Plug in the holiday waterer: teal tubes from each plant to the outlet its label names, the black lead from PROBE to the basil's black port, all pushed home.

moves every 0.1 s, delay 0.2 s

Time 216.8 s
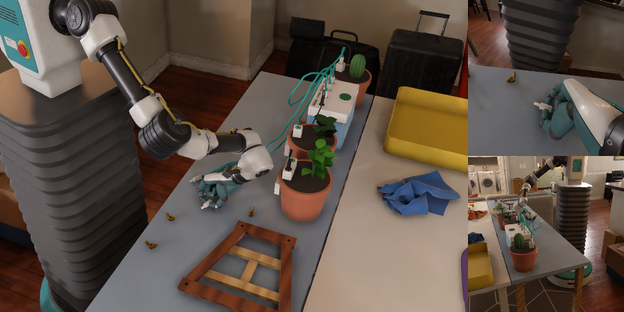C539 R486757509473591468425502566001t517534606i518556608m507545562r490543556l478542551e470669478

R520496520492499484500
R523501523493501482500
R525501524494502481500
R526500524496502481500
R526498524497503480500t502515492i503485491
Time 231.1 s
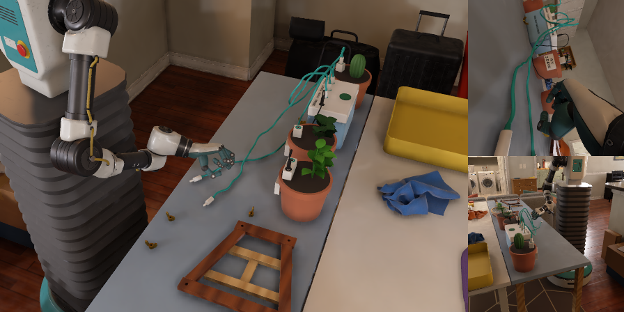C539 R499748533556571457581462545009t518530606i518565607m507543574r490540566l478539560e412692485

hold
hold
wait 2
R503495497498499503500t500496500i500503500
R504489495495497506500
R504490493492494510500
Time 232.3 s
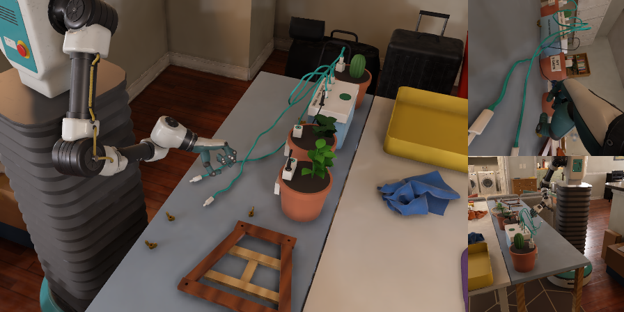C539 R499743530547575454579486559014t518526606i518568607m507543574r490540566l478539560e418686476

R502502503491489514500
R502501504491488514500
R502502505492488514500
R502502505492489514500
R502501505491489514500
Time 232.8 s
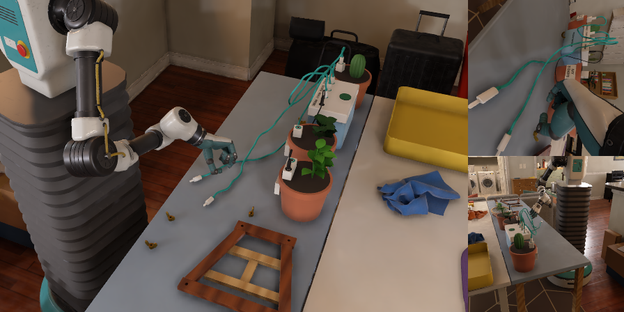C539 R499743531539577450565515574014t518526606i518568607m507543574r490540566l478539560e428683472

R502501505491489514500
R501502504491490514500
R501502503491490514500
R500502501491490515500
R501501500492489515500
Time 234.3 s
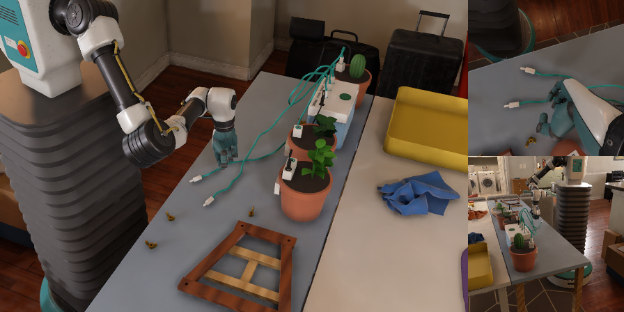C539 R497742529516574434486568572014t518526606i518568607m507543574r490540566l478539560e459677478

R501503493500490516500
R501503493501490517500
R501503494502491517500
R502503494504491516500
R503502495506492516500
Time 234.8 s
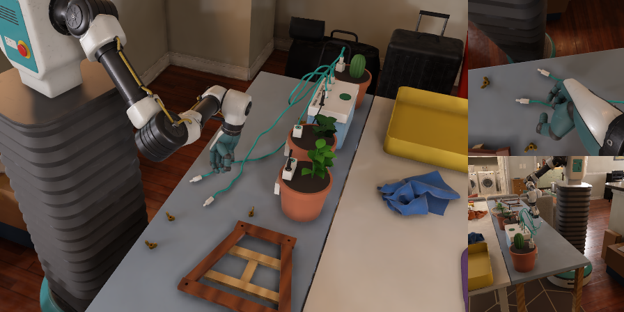C539 R495742524506576436450558564014t518526606i518568607m507543574r490540566l478539560e468673480

R503502496507493516500
R503503497508494515500
R504503498510494515500
R505503499512495514500
R505503500513496513500
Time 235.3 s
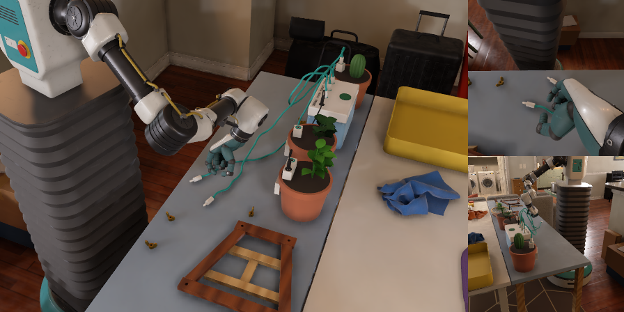C539 R494742522493583444430536561014t518526606i518568607m507543574r490540566l478539560e472670481

R506505500512498510500
R506507501510499508500
R505510502508499506500
R504512502506500504500
R505510501
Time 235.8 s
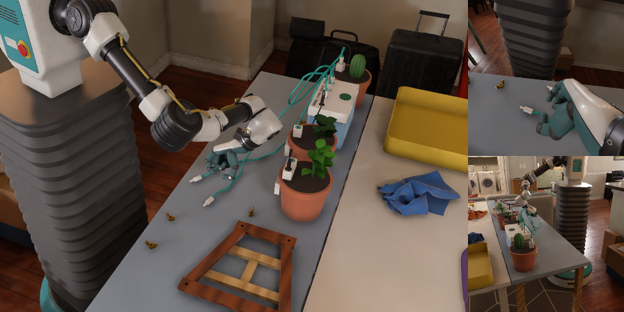C539 R494743522477590463421505561014t518526606i518568607m507543574r490540566l478539560e474670484

R505507501501500500500
hold
hold
R505503500
R502505496
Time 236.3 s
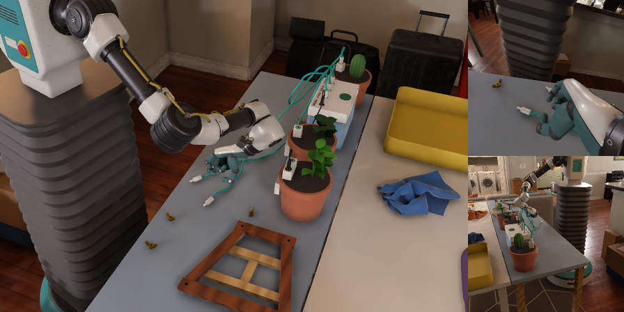C539 R493745523475591467421500561014t518526606i518568607m507543574r490540566l478539560e474672485

R497510489
R491517482
R487523478
R490527482
R497529490
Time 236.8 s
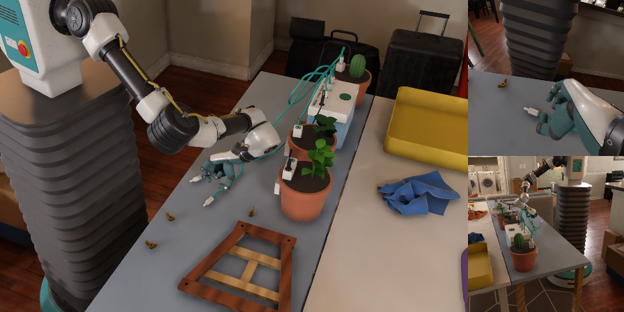C539 R489749517475591467421500561014t518526606i518568607m507543574r490540566l478539560e473670482

R503525498499500500500
R505519501
R505513501
R504510499
R504507499
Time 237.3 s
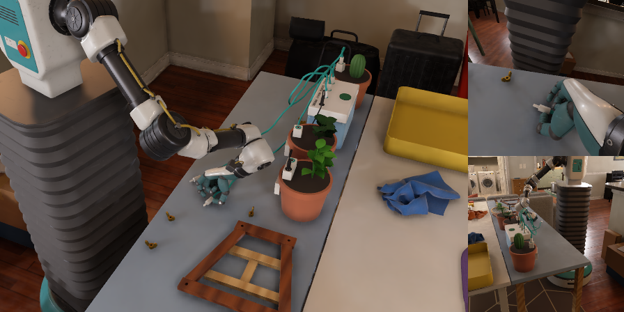C539 R486759514474591466421500561014t518526606i518568607m507543574r490540566l478539560e467677484

hold
hold
hold
hold
R504505500
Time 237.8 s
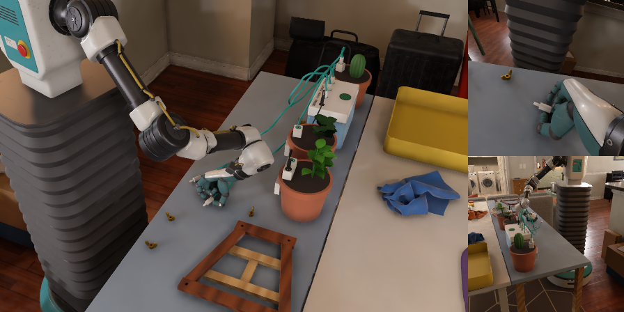C539 R486760514474591466421500561014t518526606i518568607m507543574r490540566l478539560e466678485

R504506500
R504504500
Rt499500500
hold
hold
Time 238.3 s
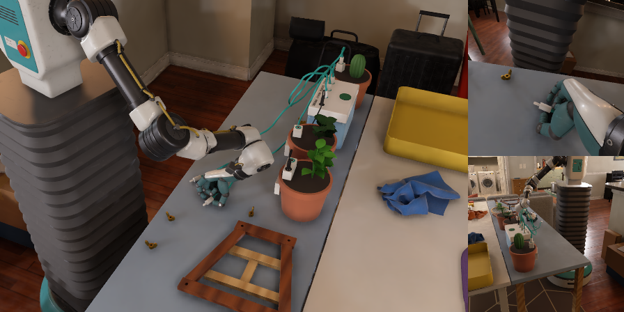C539 R486760514475591466421500561014t518526606i518568607m507543574r490540566l478539560e466679485

hold
hold
Rt500501501i500499501
Rt500505500i500496500
Ri500495500
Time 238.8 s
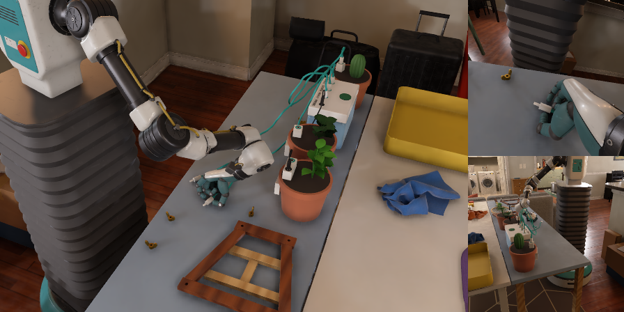C539 R486760514474591466421500561014t517526606i518568608m507543574r490540566l478539560e466679485

Rt500504500i500495500
Ri501495500
Rt500501500i501495500
Rt500502500i501495500
Rt500503500i500495500
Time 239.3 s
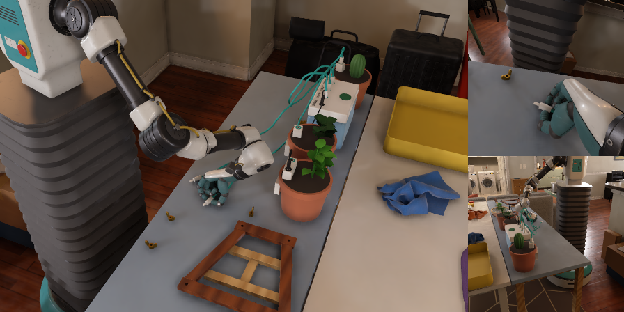C539 R486760514474591466421500561005t518531606i518560608m507543574r490540566l478539560e466679485

Rt500499500i500499500
Rt501512494i502488493m500500498r500500498l501501499
Rt503523486i505479485m500500497r500500497l501500497
Rt504530480i506475479m500500497r500500497l501500497
Rt503525484i505478483m500500497r500500497l501500497
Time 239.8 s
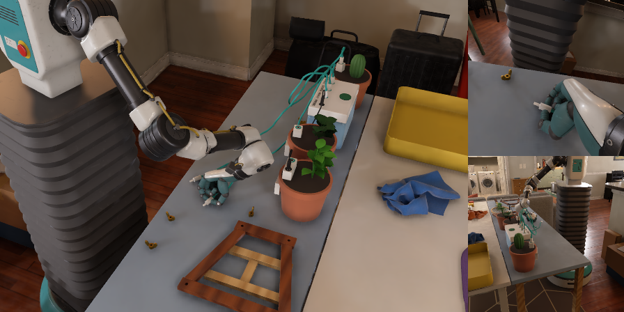C539 R486760514474591466421500561001t518534606i519556607m507543573r490540564l479539558e466679485

Rt502521488i504480487m500500497r500500497l501501497
Rt502516491i504484490m500500497r500500497
Rt502513493i503486492m500500497r500500497l500500498
R504504500m500500497r500501497l500500498
hold
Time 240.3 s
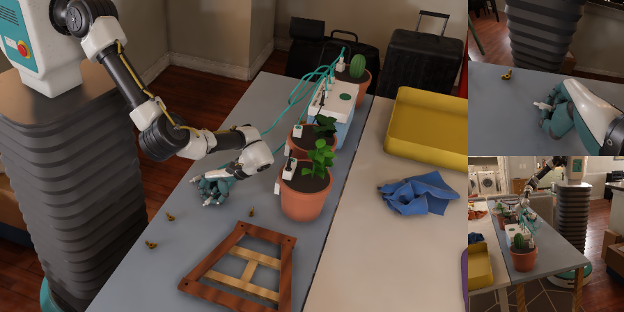C539 R486760514474591466421500561000t518535606i518557608m507543568r490540560l479540554e466678485

R505503500t501513493m500500497r500501498l500501498
R505499500
R507492501499499500500
R510482504498497500500m500501498r499501499l500501499
R513475509497494498500
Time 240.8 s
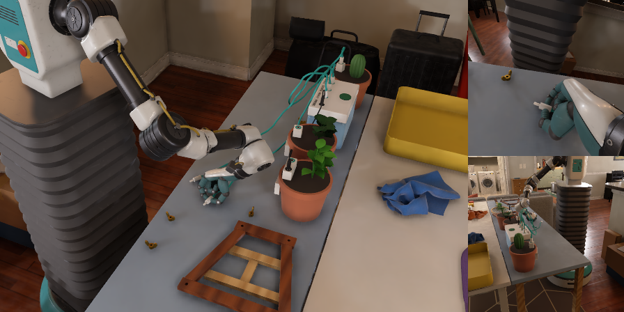C539 R487758514475590466420500560001t518534606i518557608m507543564r490541557l479541552e467677484

R513479514496491494500
R512488516496490490500m500501500r500502499
R513494518497490487500
R514496518499492485500
R517495520501494484500
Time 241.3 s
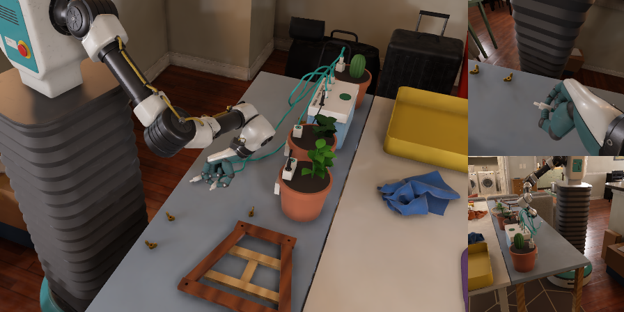C539 R492748520492590458413514548001t518534606i518557608m507545563r490543556l478541551e470673483

R521494521504497484500
R525493522506499484500
R527493521507501485500
R527493520508502487500
R526494517508503490500
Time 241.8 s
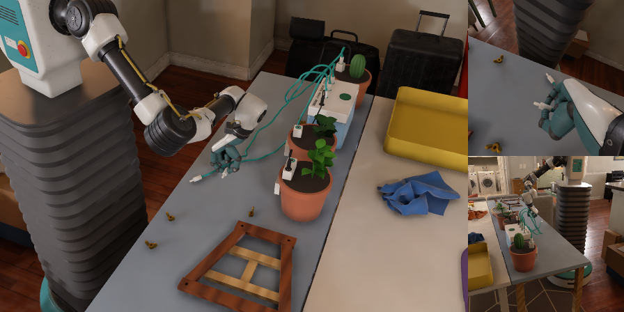C539 R502743530519591464418535545001t518534606i518557608m507545563r490543556l478541551e472670481

R521496513507502493500
R517498509505502496500
R511500505
hold
R505504502500500499500
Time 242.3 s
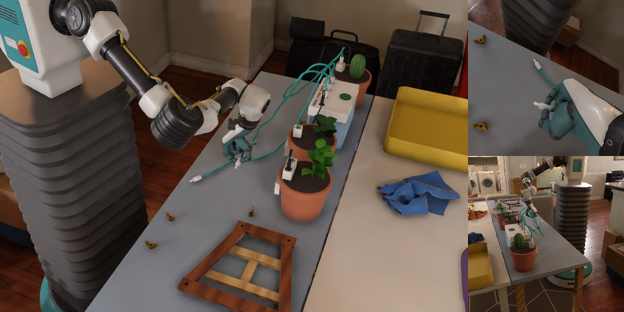C539 R510739536528592473423538552001t518534606i518557608m507545563r490543556l478541551e475664480

hold
hold
R505503504 B499500499
R506503507 B498499497
R507503512500499500500 B495498494
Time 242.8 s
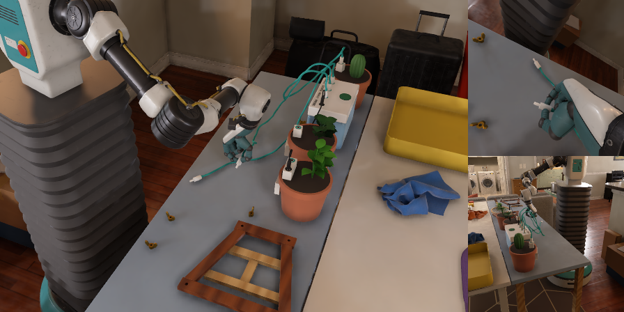C539 R510739536528592473424539552001t518534606i518557608m507545563r490543556l478541551e476664480

R508503516499498500500 B493498491
R508502521499497500500 B490497488
R508502525500497499500 B488496485
R509502528500497499500 B487496484
R510503530500496500500 B487496483
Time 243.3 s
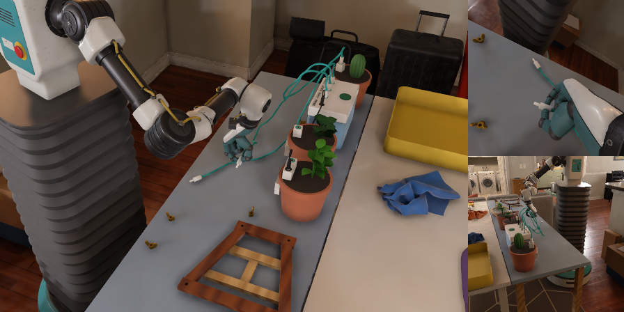C539 R510739536528592473424539552001t518534606i518557608m507545563r490543556l478541551e468678483

R510502533500496500500t501515492i503485490 B486496482
R510502534500496500500t501513493i503486491 B485496481
R510502532499496500500 B486496482
R509503529499496500500 B487496483
R509503528500497500500 B488496484
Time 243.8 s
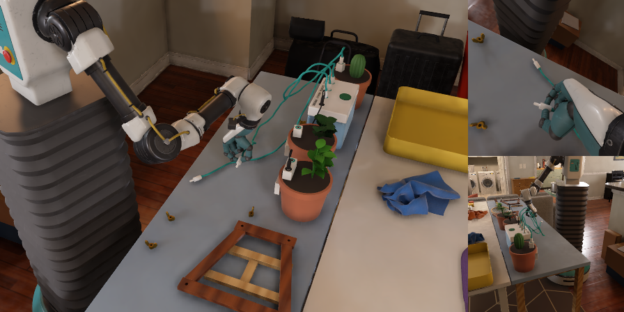C539 R510739536528592473424539552001t517534606i519557608m507545563r490543556l478541551e459691493

R508503525500497500500 B489496486
R507502520500497500500 B491497489
R506502516 B493498491
R505502511500499500500 B496499494
R504503506
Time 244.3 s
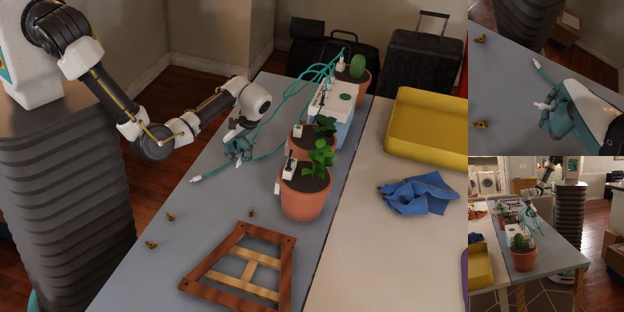C539 R510739536528592473424539552001t517534606i519557608m507545563r490543556l478541551e455694500

R503503503
hold
hold
hold
R507501500503502497500
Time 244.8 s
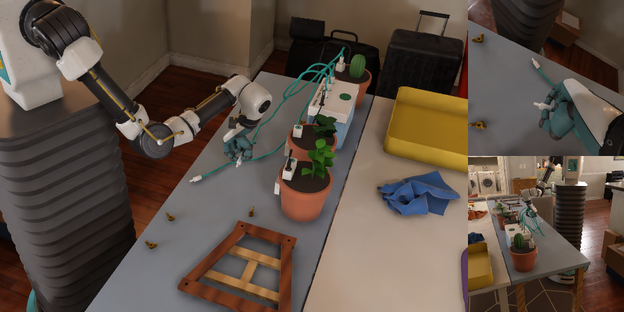C539 R511739537528592472424539552001t517534606i519557608m507545563r490543556l478541551e454694501

R512500501506504493500
R517499502509505490500
R520497503511506488500
R521494506513506487500
R521492509514505487500t503515491i503485490
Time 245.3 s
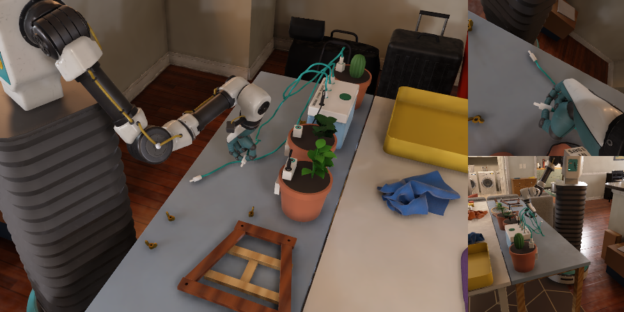C539 R515738537537591479431542560001t517534606i519557608m507545563r490543556l478541551e454693496

R521489512515504488500t503513493i503486492
R520487513515504489500
R520485515516503489500
R520484516516503489500t502515492i504485491
R521482516516502489500t502518490i504483488
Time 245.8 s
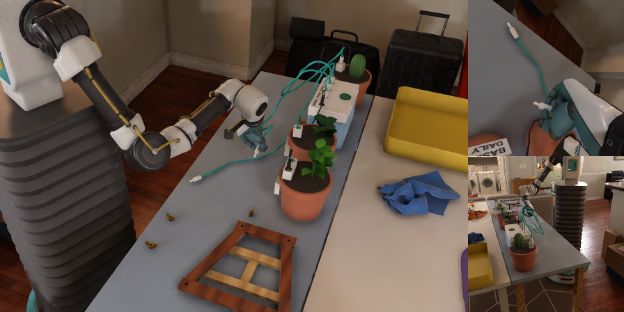C539 R527730544557582500448536577001t518534606i518557608m507545563r490543556l478541551e454689482

R521480516516502489500t501514492i503486491m500500499
R521479515516502490500t502515492
R522478515516503490500t502513493
R524477514516503489500
R525477511516503489500t502515492m500500501
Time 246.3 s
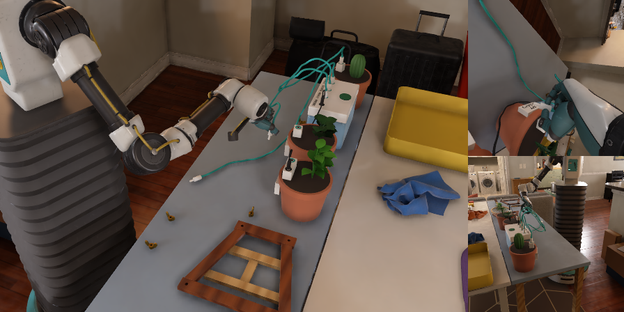C539 R537717553572567518457522588001t518534606i519557608m507545562r490543556l478541551e456686476

R526477509516504489500
R527479506515504489500t502513493
R526483503512504489500t502516490i503484489
R524488501510504491500t502513493i502487492
R520495498507504493500
